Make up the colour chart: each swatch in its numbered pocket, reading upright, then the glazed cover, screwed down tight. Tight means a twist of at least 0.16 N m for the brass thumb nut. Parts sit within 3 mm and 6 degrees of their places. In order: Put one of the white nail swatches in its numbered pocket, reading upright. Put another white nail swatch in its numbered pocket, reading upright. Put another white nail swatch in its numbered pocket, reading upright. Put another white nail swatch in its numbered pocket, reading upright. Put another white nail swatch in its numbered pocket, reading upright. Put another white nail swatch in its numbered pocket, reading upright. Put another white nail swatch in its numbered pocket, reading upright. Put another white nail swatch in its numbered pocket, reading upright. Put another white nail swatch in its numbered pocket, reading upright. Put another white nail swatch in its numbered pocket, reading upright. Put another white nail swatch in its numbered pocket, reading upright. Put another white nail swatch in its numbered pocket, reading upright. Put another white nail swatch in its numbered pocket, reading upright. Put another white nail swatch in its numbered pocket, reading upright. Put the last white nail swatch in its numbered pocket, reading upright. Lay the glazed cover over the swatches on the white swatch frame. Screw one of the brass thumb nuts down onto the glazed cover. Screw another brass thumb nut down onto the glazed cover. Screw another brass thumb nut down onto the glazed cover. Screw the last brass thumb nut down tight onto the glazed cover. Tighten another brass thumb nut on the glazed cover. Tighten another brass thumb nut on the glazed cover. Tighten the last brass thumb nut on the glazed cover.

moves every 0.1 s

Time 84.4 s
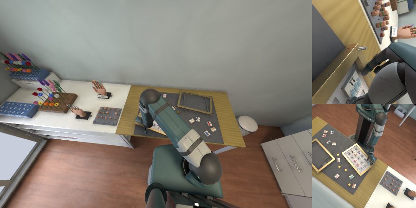C556 R463732360514589544405500531033t515514624i516578626m506545563e492597322

Rt500501500i500501500m500499506
Ri499500500
Rm500500506
Rm500500505
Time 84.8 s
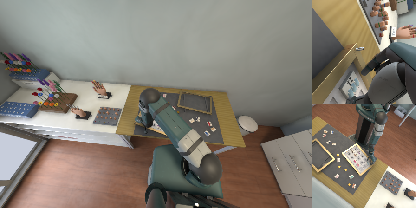C556 R463731360514589544405500531032t515515624i515578626m506544570e492596321

R501498500t500496500i500504500m500499505
R502493501
R506489503501501500500t500497500
R519490508501504500500
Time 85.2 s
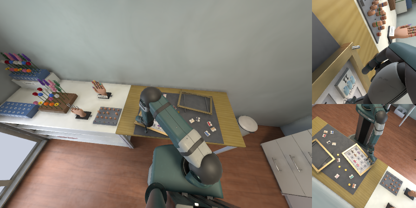C556 R465729361515588544405500532036t515512624i515582626m506543574e493594322

R533493515500507500500
R548497524500511499500
R558499529501513499500
R564500531501515499500
